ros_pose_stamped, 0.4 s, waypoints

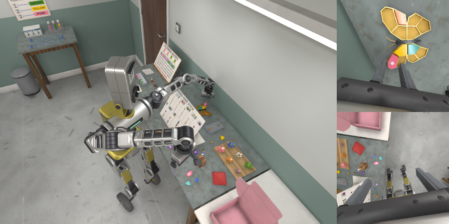R 488 -32 467, 0 0 -100, 0 -100 0, 110. L 121 761 52, 1 -2 -100, -79 -61 0, 31. Base. Camera 751 -415 1296, -46 50 -73, 73 68 0
right_pose: {position: {x: 0.4882, y: -0.0323, z: 0.4666}, orientation: {x: 1.000, y: 0.000, z: 0.000, w: 0.000}}
right_gripper: {position: 0.1100}
left_pose: {position: {x: 0.1214, y: 0.7608, z: 0.0521}, orientation: {x: 0.897, y: -0.443, z: 0.006, w: 0.005}}
left_gripper: {position: 0.0314}
base: {forward: 0.0000, left: 0.0000, turn_left: 0.000}

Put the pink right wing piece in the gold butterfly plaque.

right_pose: {position: {x: 0.4887, y: -0.0323, z: 0.4662}, orientation: {x: 1.000, y: 0.000, z: 0.000, w: 0.000}}
left_pose: {position: {x: 0.1748, y: 0.7251, z: 0.1024}, orientation: {x: 0.864, y: -0.504, z: 0.002, w: 0.004}}
left_gripper: {position: 0.0614}
base: {forward: -0.0002, left: 0.0000, turn_left: 0.000}
